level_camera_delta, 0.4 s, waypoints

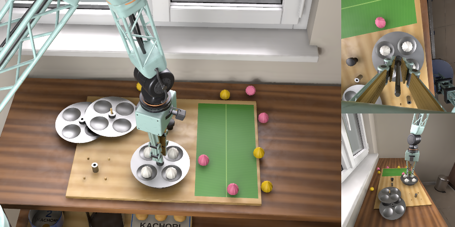R -68 1403 1086, 1 100 0, -38 1 -92, 18. Base. Camera 1509, -2 75 67, 100 2 0

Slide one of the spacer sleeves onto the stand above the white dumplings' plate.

R500507500499500501515 B500500500
